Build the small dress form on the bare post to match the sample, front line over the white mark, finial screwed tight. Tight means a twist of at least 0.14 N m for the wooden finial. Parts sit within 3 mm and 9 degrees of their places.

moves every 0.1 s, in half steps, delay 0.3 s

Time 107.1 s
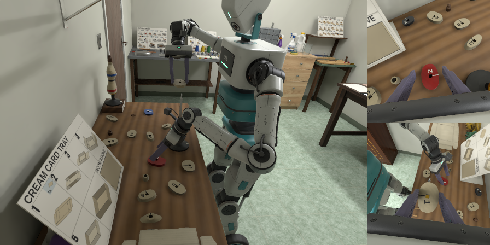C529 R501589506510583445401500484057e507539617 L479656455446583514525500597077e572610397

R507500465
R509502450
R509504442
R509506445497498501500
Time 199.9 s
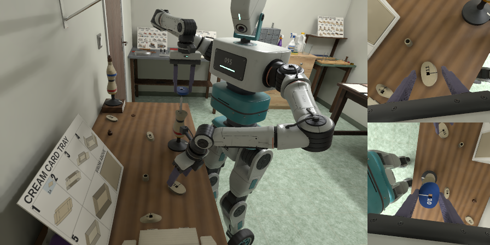C529 R505593491500600500401500486057e473527559 L505656417472592526568500573074e595574382

R500524500
R500518500
R500514500
R500510500
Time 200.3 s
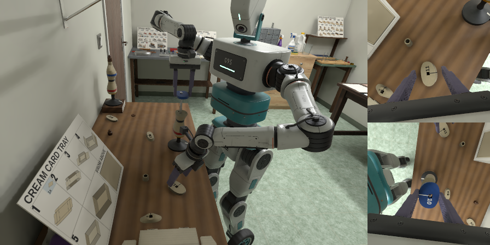C529 R505598491500600500401500486057e473528558 L505656417472592526568500573074e595574382

R500506500
hold
hold
R496506502
R495506504
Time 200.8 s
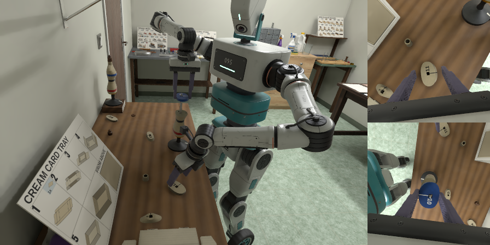C529 R505601491499600500401499486057e472529558 L505656417471592526568500573074e595574382

R500506500
R505506496
R500506496
R498506496
R499506502
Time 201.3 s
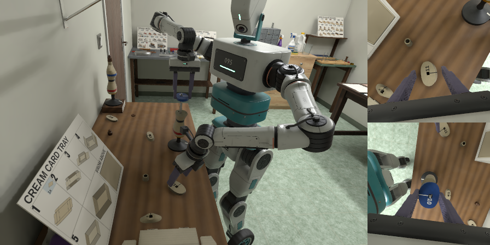C529 R505601491500600499401500486057e472529558 L505656417471592526568500573074e595574382

R503506506
R502506504
R500506500
hold
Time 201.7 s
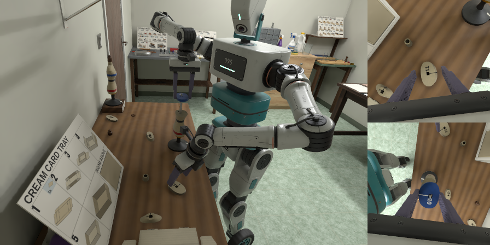C529 R505601491500600500401500486057e472529558 L505656417471592526568500573074e595574382

R498498499
hold
hold
R500532500 L500512500
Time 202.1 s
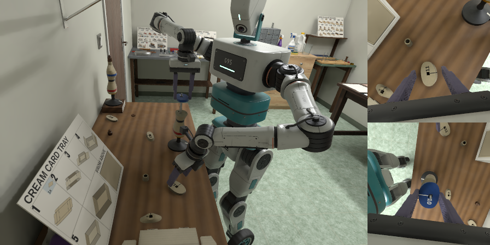C529 R506602491500600500401500486057e472530558 L505656417472592526568500573074e595574382

R500562500 L498524499500502500500e495504501
R500564500 L497532501e492506502
R500550500 L498532499
R500538500 L500528500
R500530500 L500520500
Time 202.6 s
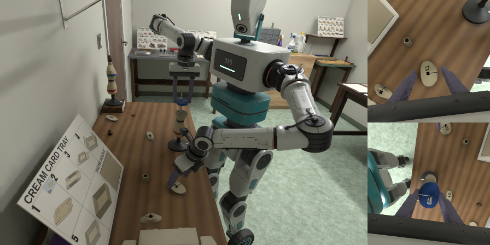C529 R506608491500600500401500486057e471533557 L505658417472592526569500573074e594575382

R500522500 L500514500
R500514500 L500510500502500501460
R500508500 L500504500502500501460
R500506500500500500519 L500500500500500500460
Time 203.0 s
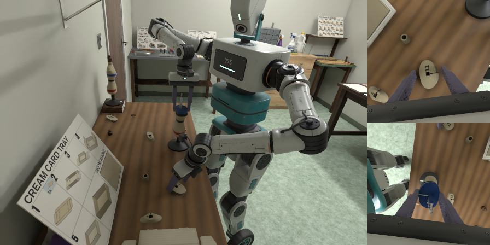C529 R505617491500600500401500486057e469537555 L505664417472592527569500572074e593577382

L500500500498500499460
L500500500500500500460
L500500500500500500490
L500500500500500500490
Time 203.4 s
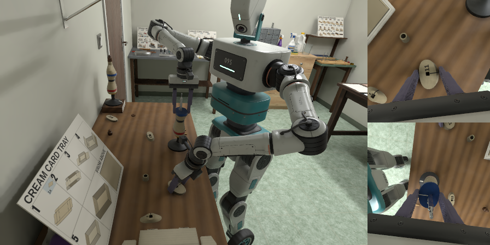C529 R505620491500600500401500486057e469538555 L505665417471592527569500572060e593577383

L500500500500500500490
hold
hold
hold
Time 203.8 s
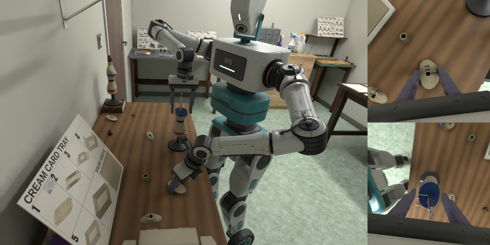C529 R505620491500600500401500486076e469538555 L505665417472592527569500572052e593577383

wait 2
R496486523 L501474503500502500500
R489474549500498500500e502486559 L501444505500504500500
R469476568500490500500e502494587 L501422517500510500500
R449486574500480500500e504512603 L501412531500518500500
R429504565501478498500e505526601 L500412547501520498500
R415520554503480499500 L503416558501520498500
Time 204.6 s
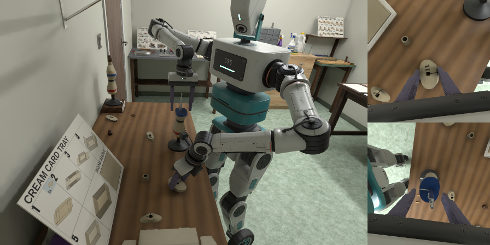C529 R505618494500600500401500486076e469537561 L505662417472592527570500572052e594575382

R411530545502482501500 L502422564500518500500
R409534539502482501492 L502424567500518500500
R408534538502482501500 L504422568501518498500
R409534537501484503500 L502422567501518498500
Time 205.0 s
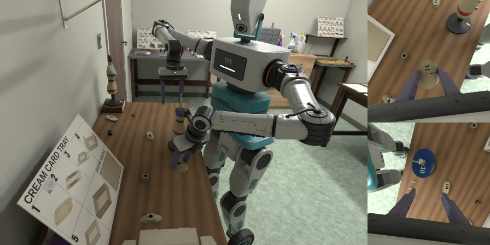C529 R490617510500600499404500471076e471542583 L506641427476592531579500561052e592568381

R409536537499484502500 L502424567501518498500
R409536537499484502500 L504424568500518500500e458462512
R409534537501484503500e507512516 L502422567502518501500e457460514
R410534538502484501500e503508506 L502422567503518499500e455460517
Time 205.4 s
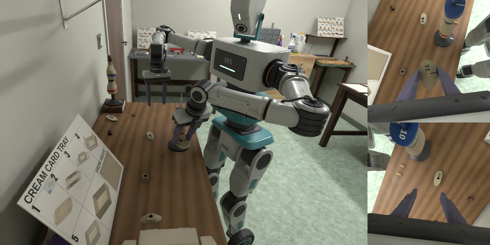C529 R470625519500600500409500458068e473549594 L506623441480592533587500550052e586562382

R409534537500484500500e501510505 L502424567501518498500
R408536538499484502500 L502426567500518500500
R409534537501484503500 L502434564502518501500
R410534535501484503500 L501446557502518501500
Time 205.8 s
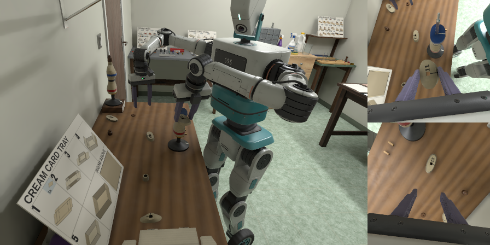C529 R451632528501600500415500448068e475553598 L508606456485592536593500538052e576554386

R408534534499484502500 L499464546500516500500
R410534535499482502500 L497478536500514500500
R411536533501482503500 L497490521
R414538531501482503500
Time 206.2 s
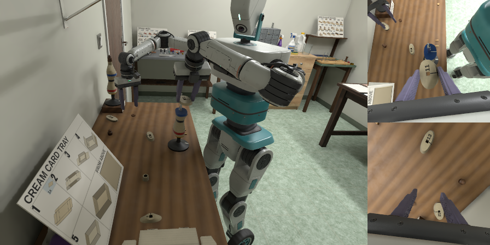C529 R431640537501600500422501438068e474556596 L508592470490592538597500525052e566546392

R427540524501482503500
R444540520499482502500
R463538511499484502500
R479532504501488503500
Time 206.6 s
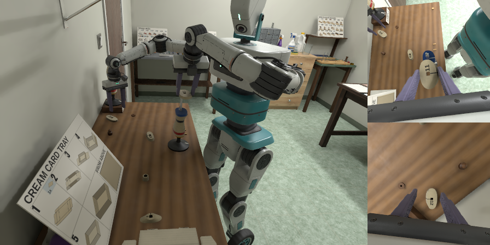C529 R412648545501600500431501428068e470561587 L508589475492592538598500519052e562545395

R491518499501492503500
R497506498
hold
hold
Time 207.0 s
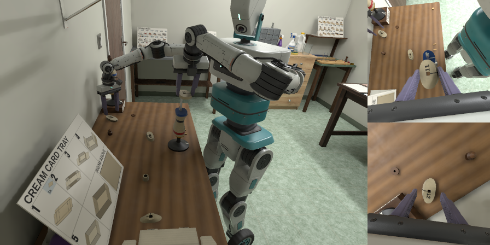C529 R403656549501600500440501420068e468567579 L508589475492592538598500519052e562545395

L497500517
L493500535500502500500
L491502550
L489504558
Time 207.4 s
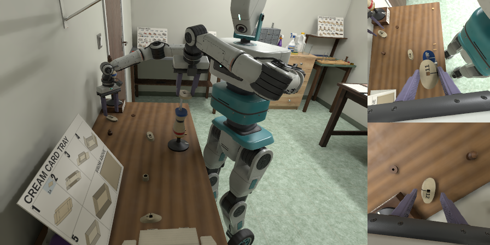C529 R403657549500600500441500419068e468568579 L508589475492592538598500519052e562545395

L491506555
L491508546
L494510529
L495510516
